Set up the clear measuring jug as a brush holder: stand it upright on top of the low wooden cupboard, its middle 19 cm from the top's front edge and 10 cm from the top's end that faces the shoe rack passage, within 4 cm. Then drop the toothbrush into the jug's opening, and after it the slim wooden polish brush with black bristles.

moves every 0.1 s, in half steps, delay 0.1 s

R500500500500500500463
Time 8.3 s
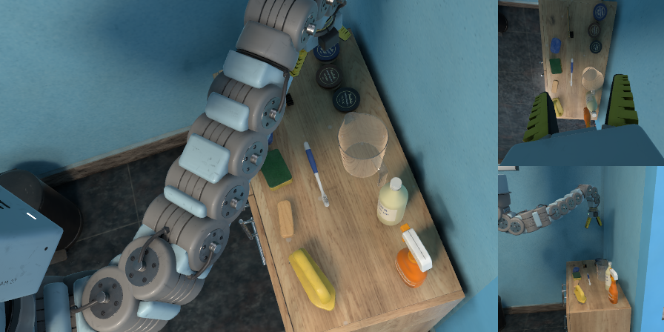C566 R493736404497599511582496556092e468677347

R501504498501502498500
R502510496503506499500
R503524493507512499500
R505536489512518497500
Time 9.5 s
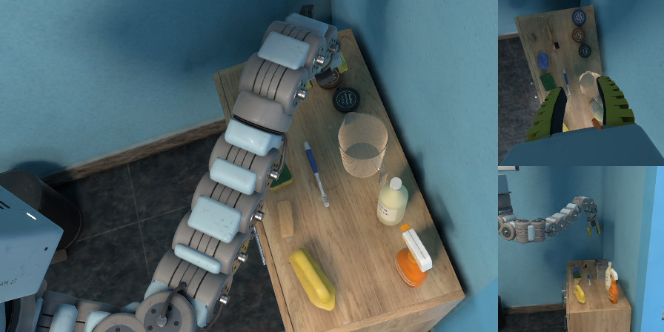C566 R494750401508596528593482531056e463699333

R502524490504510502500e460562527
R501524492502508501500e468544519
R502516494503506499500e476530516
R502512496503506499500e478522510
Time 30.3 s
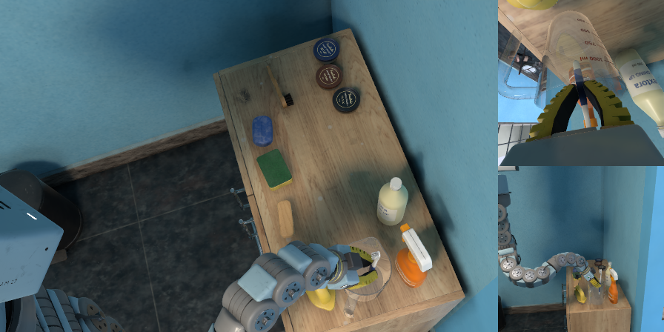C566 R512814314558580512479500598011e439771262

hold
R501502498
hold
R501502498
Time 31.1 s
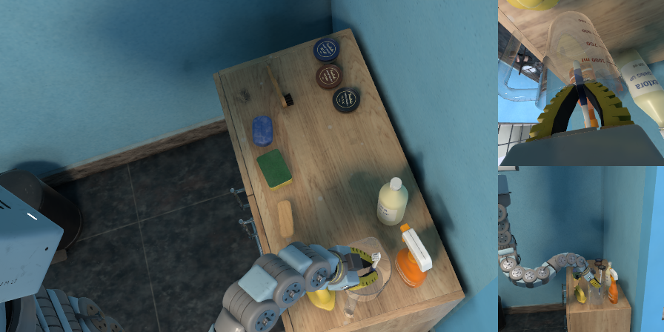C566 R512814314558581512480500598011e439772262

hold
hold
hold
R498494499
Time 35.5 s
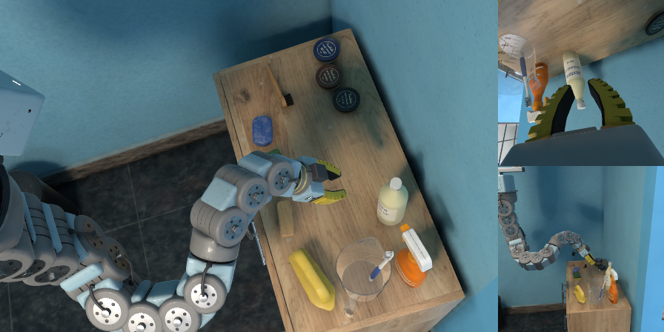C566 R497790356557580517483492598029e436756297

R479522554532514507500e481540520
R476524555533514510500e480542522
R477526553532514511500
R480526552531512513500
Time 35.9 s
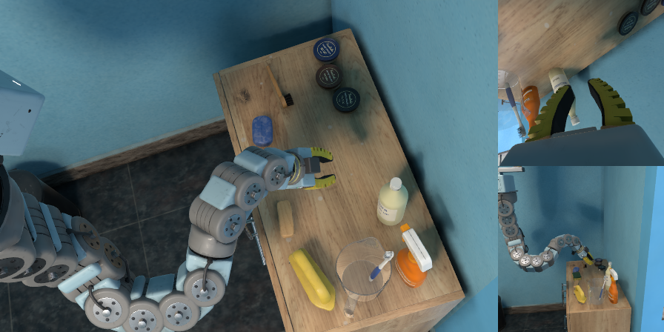C566 R493795368555578529495468595029e432764301

R479524554532512516500
R479522554532512518500
R479522554529512519500
R478522552529512519500
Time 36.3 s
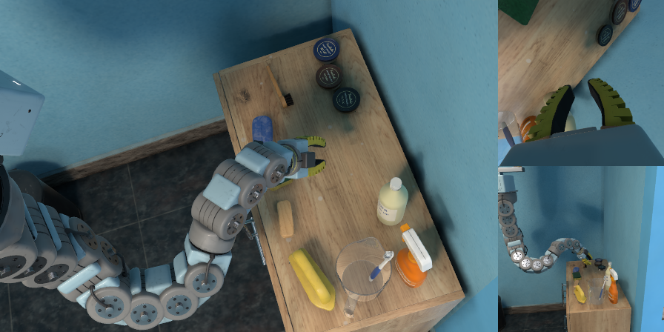C566 R488800380548577543509447584029e428773308

R478522552528512521500e484528528
R478524552525510524500e485528535
R480524552524510525500e481532544
R478522552524510525500e482528542
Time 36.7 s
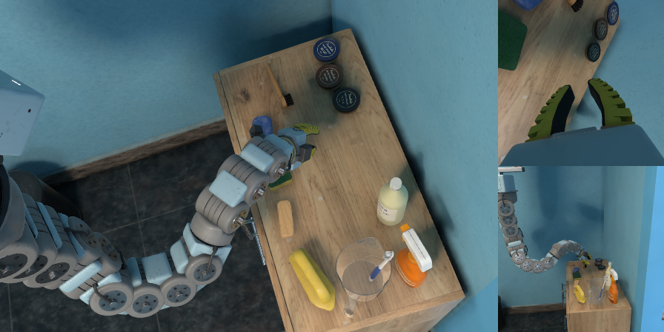C566 R484805392539574554526435571029e425779315

R478520552523510527500e488520538
R479522550521510528500
R479522550518510529500
R479520550517510531500
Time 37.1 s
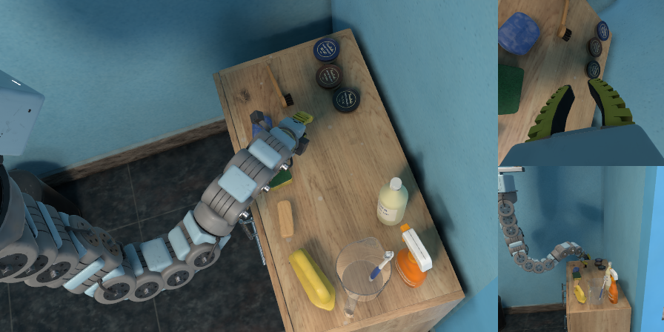C566 R479810403529572563546432557029e422784325

R479522550515510532500
R478524547513508531500
R480520548512508533500
R480520546511508535500
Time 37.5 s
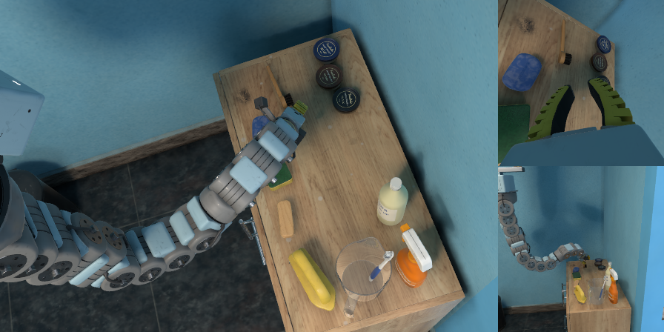C566 R474815415516570570565440546029e421786334

R480520548509508534500
R480522546507508535500
R480522546504506536500
R480520546502506536500
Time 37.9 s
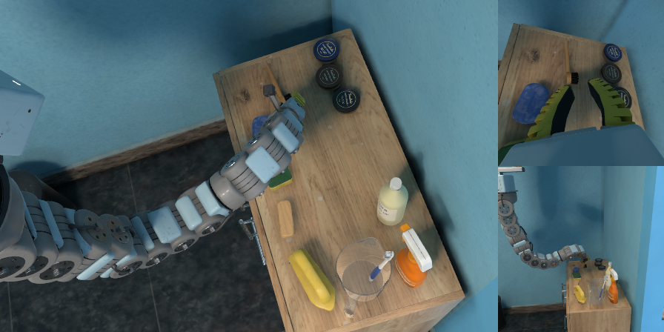C566 R470820426501567574582457538029e423786343

R480520546500508535500
R479522543498506534500
R480520542498506534500
R486516538497506532500
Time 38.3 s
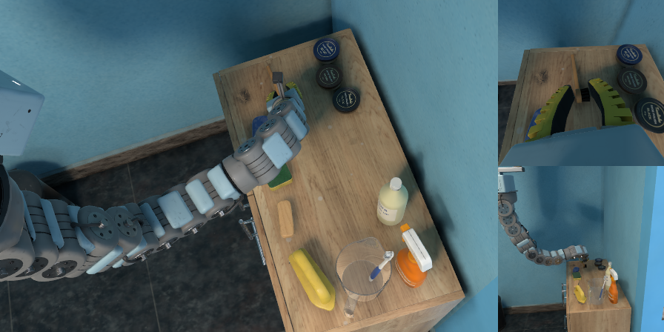C566 R466825436486565575592481534029e429783351

R487514531495504528500
R491510522496504520500
R496506514497502512500
hold
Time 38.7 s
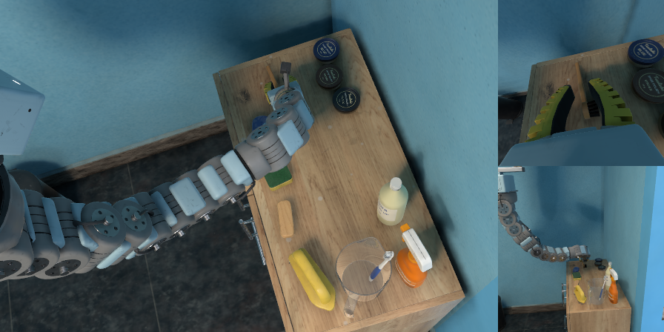C566 R463827443477563574595499531029e435780357

hold
R498502499
hold
hold
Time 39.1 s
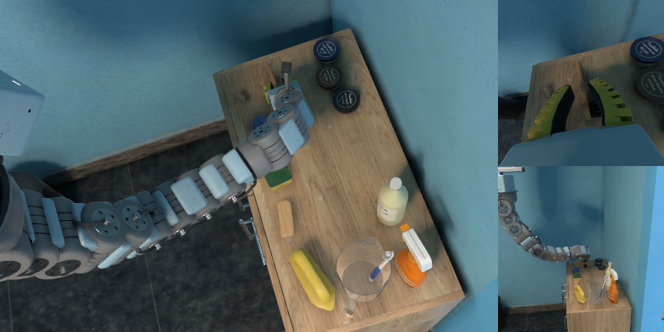C566 R463827443476564573595500531029e436779358

hold
R501502498
hold
hold
